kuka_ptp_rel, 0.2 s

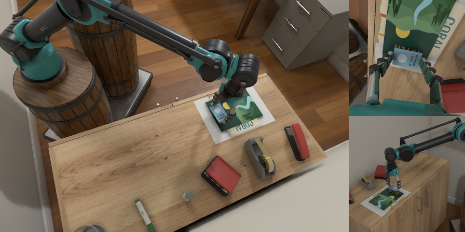R joints -95 51 103 0 90 135, 143 787 50, 0 -1 -100, 65 76 -1, 74. Camera 604 706 782, -44 -10 -89, -37 92 9

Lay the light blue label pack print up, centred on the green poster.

PTP_REL {A1 -2.05, A2 5.48, A3 -4.62, A4 -0.09, A5 -0.04, A6 4.32}
GRIP(69.8)
